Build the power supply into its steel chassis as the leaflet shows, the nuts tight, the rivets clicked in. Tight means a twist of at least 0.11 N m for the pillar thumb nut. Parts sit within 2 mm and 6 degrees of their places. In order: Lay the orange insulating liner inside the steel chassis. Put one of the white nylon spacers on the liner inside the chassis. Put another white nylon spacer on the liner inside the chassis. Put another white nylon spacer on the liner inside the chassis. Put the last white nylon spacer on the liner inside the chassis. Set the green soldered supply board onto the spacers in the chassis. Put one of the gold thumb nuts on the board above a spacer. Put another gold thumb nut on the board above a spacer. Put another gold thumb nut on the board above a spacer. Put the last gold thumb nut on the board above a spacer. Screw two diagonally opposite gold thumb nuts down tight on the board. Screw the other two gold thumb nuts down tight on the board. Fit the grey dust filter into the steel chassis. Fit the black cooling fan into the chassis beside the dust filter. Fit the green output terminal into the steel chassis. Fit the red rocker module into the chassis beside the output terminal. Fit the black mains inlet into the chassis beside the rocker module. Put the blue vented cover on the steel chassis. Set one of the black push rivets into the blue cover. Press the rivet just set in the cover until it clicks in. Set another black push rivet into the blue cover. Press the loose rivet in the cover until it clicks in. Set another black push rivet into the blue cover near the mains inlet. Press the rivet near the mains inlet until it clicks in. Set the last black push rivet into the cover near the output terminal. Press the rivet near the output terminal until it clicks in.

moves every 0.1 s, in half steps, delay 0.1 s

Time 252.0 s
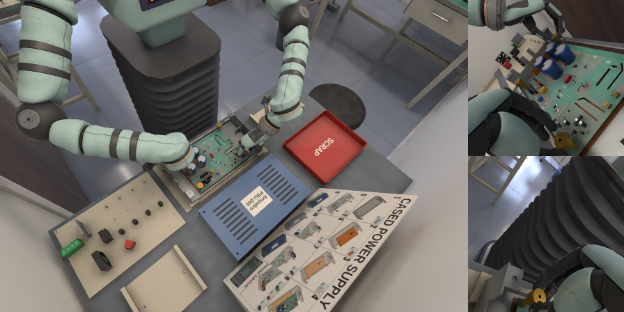C561 R469669346500600499487500599009t508527604i518549605m504548605e408611334 L528666349502600501579498562020t512478605i518444606m504446605e559605428

R499496506500614498500t508516495 L497498507498400502500
R501496504500616498500m500495498e411518546 L497506507499398504500
R503496504500612498500t511516495 L501516504498398502500
R501496504500572498500t513516495 L504512501496432501500
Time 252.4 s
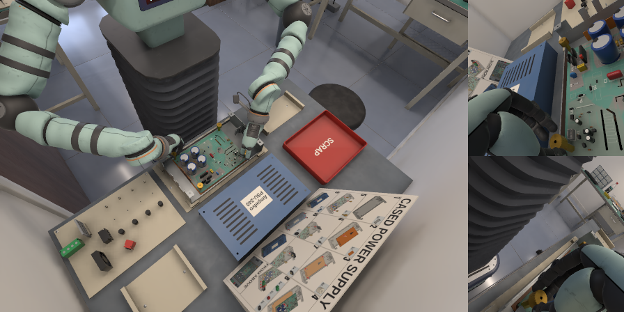C561 R469669346499600500575501567006t505529604i519547605m503548605e384614345 L527668349500600501504499600020t512477605i518445606m503445605e562611437

R499496504502526498500 L502502502498474498500
R501496504 L500498502
R501496504500502500500
hold
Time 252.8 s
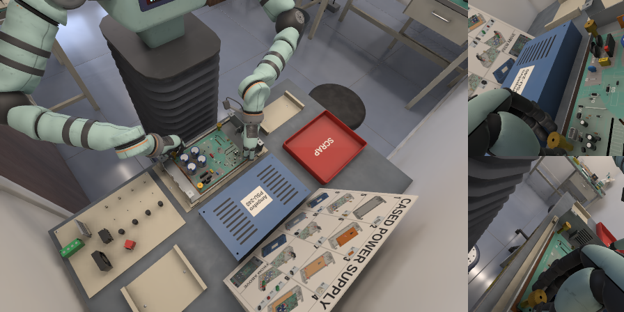C561 R469669346500600500582500557006t506529604i519548605m503548605e382615347 L527669349500600500492500600020t512477605i518445606m503445605e560614438

L501498504
Rt512512497i499493498m500497499 Lt500497500i499504500m500502501
Rt505505499i499497499m500499499 L501498504500502500500t500494500i499507500m500504501
R499496504498498500500t500499500i500501500m500501500 L499498504500504500500m500505500
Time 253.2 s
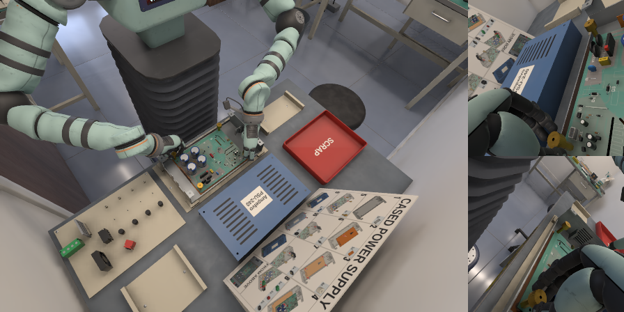C561 R469669346500600500582500557007t506529604i519548605m503548605e382615347 L527669349500600500493500600017t512476605i518446606m503445605e560614438

R499492504t500499500m500501500 L499496504498504500500i500507500m500506500
R499486504500498500500t501498500i500502500m500502500 Lt500500499i500502499m500506500
R501482504500498500500t501498500i500502500m500502500 L500498502500502500500m500506500
R500482502500492500500t502496500i500505500m500505500 L500498502500504500500m500506499
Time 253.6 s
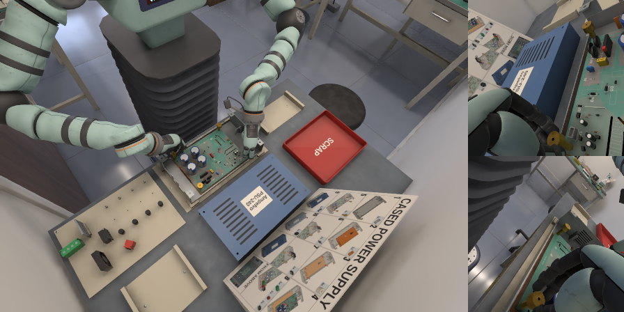C561 R469667346500600500581500558011t505526604i519550605m503551605e381614346 L527669349500600500495500600011t512474605i518449607m503452606e560614438

R498488502500456500500t504497500i500505500 L499496504500524500500t501494499i500508498m500502499
R500494502500414500500t505498501i499504500e564494463 L498496502500548500500t502483495i499515495m500503497
R502496502500390500500t505499501 L500498502500560500500t503475490i499521492m501507495
R500496502500382500500m501501500 L500496502500564500500t503473488i498522490m501508495
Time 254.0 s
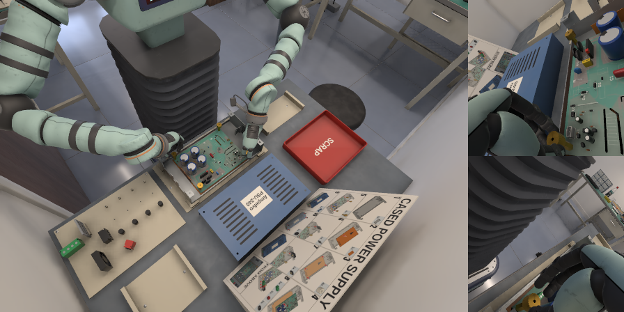C561 R469666346500600500538500592019t510523604i518555605m503555605e393612339 L527669349500600500525500597007t513472604i516450606m503455604e564607436

R500496502498382502500t503500500 L500496502500564500500t501478491i500519492m501505498
R500498500498382502500 L500496502500564500500t500476490i502521491
R500508500500382500500 L498496502500566500500t498473487i499524489m500504498
R500516502500388500500 L496496503498566500500t497472487i502525489
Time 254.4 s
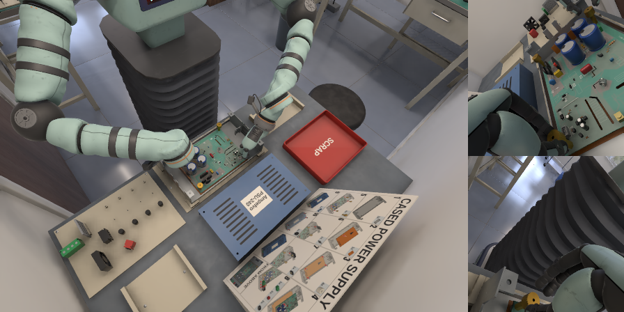C561 R469666346500600500462500592020t512523605i518555605m504556605e408609333 L528669349500600501563500578005t518471604i513449606m504458604e564602432

R500512502498426502500e549504502 L496496503498566500500t495473487i502526488
R500502502498472502500 L495498503500568500500t496473487m500502499
L495498503500568498500
L494498501500566498500m500499501
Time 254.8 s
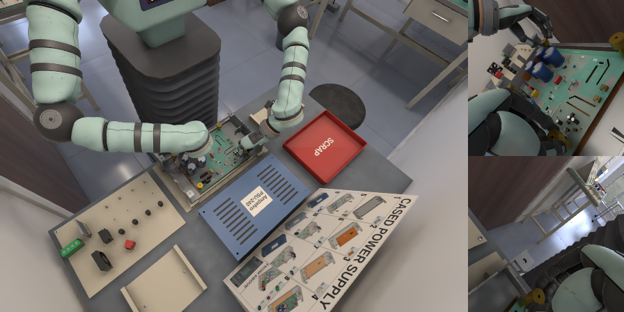C561 R469668346500600500426500567019t514524604i518555605m504556605e419609332 L527669349499600500595501531003t516470604i518449607m503460602e554604423

L494498501502566498500
Rt498499500 L495498503500564498500
L495496505500540498500
L495496507502516498500
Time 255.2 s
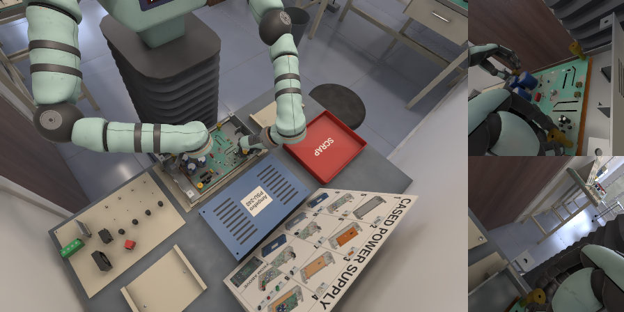C561 R469669346500600500426500567019t513524604i518555605m504556605e419609332 L527669348499600500600501491004t514471604i518449607m504460603e539600410

Rt499498500
L497498507
Lm500498501
hold
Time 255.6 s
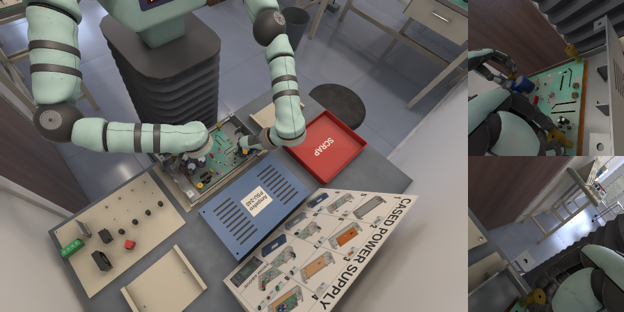C561 R469669346500600500426500567019t513524604i518555605m504556605e419609332 L527669348499600500599501489004t514471604i518449607m504460603e537599409

Rt499500501i500497500m500498500 Lt498478490i499521491
Rt500504500i500495500m500495500 Lt499491497i500508497m500499500
Ri500495500 L497496507500498498500t500501500i501500500m500500499
R498498502500502498500t500505500i500494500m500495500 L497492507t500501500i501499500m500499500
Rt499500500i500498500m500495500 L497486507t500501500i500498500m500498500
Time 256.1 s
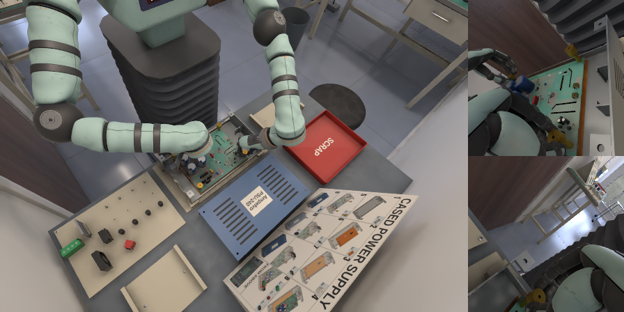C561 R469669346500600500426500567014t513525605i518552606m504552605e419609332 L527669348500600500599500490006t514472604i517448607m504459603e538600410

R498496502500502500500t500499500i500499500m500495500 L499482506500498500500t500501500i500498500m500497501
R498496502500504500500t500505498i500495498m500499499 L499482506500494500500t499504500i500495500m500492501
R500498502498524500500t502517495i499488496m500496498 L501488504500460500500t499505499i500496499m500487501
R500498502498548500500t503524491i499485494m500494496 L503494504500420500500t499503500i500498499m500489502
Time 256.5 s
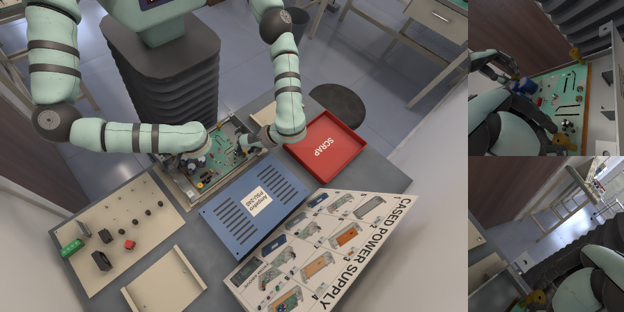C561 R469668346501600500428500569012t513525605i518550606m504549606e418609332 L527666349500600500600500492012t514475605i517445607m504456603e543600412

R501496504500560500500t503522492 L505496505498402500500t499500500i500500499e588514584
R501496504500562500500 L503496505498396500500
R499496504500562500500t505523491i498485494m500493497 L501496506498396502500i500501499
R499496504500560500500t507526488i498483492m501491496 L499498506498402502500i500501500e538486535
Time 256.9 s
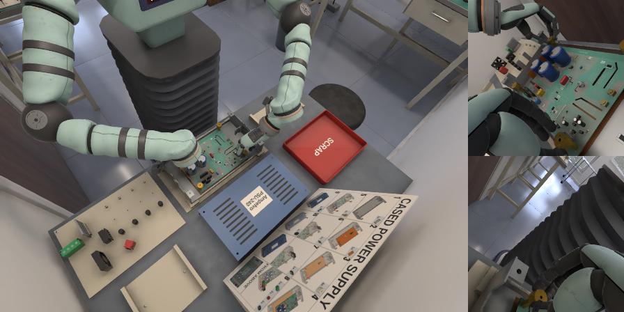C561 R469669346500600499467501594007t509528604i519547605m503549605e408611334 L527666349502600501576498565020t513477604i517444605m504445605e564601431

R501496504500562498500t510528487i498483492m501490495 L497506507498402502500e511524533
R503496505500564498500t513528487m501489495 L499516504498400502500
R505496505500564500500t515528487i499486493m500488494 L502510502496424503500m500499500
R503496504500564500500t516528487e452512526 L504502501496466501500
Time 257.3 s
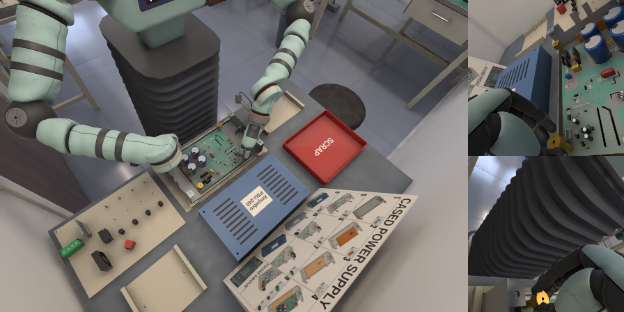C561 R468669346500600499508501600005t504529603i519544604m504550605e400612337 L527668349500600501521499598019t513477604i517445606m504445605e564606436

R503496504500566498500
R501496506500566498500t518526488i495488494m501488494
R502494508500564500500
R502494508500564500500t520523488i495488493
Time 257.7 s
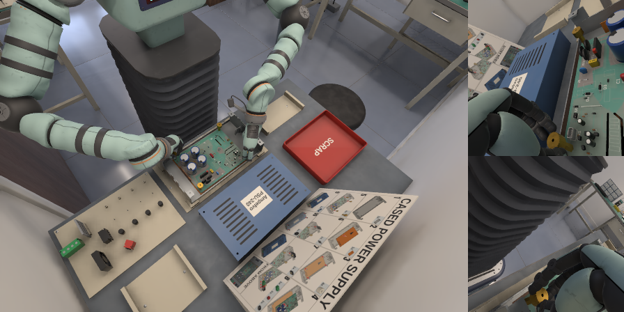C561 R469669346500600500555501584000t503533602i522541603m502549605e389614342 L527669349500600500506500600020t513477604i517445606m504444605e562610437

R502494508500546500500t512524489i494488494m502489496
hold
Ri496484492
R510496508500500500500
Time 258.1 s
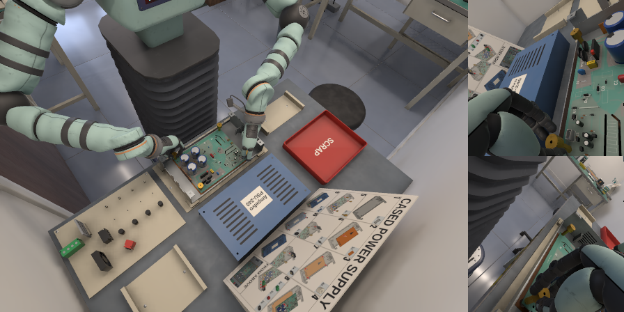C561 R468669346499600500579501561000t505535602i520542604m500552607e382614346 L527669349500600500506500600020t513477604i517445606m504444605e562610437

hold
hold
hold
hold
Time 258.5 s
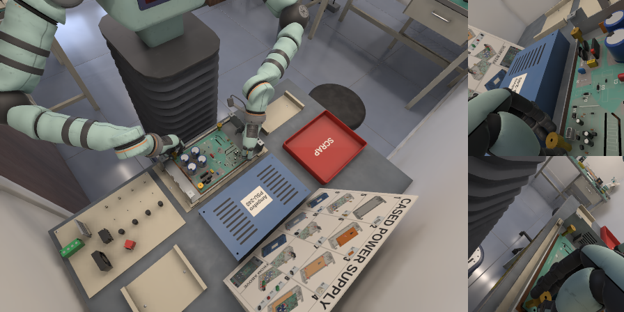C561 R468669347499600500579500561001t502533602i518540604m502553607e382615347 L527669349500600500506500600020t513477604i517445606m504444605e562610437

L504500501
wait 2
Rt514524489i499489494m502485493 Lt500499500i500502500m500501500
Rt506511497i499495498m501493498 L502496502t500495500i500506500m500505500
R508488500t500499500i500501500m500501500 L502496502500502500500
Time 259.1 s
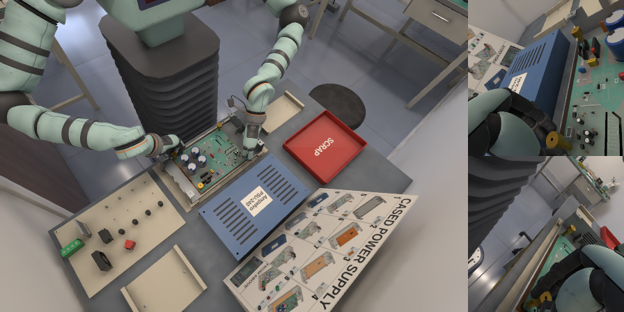C561 R468669347499600500579500561002t502532602i518540603m502553607e382615347 L527669349500600500506500600019t513476604i517445606m504445605e562609437

R508482500500496500500 L502498502i500506500m500505500
R508480500t501499500i500503500m500502499 L502498502500502500500t500501500i500501499m500505500
R508480500498490498500t501499500i500504501m500502500 L502498502500506500500m500505500
R506484501498454498500t501497500i500506501m500504500 L501500504500526500500m500505500
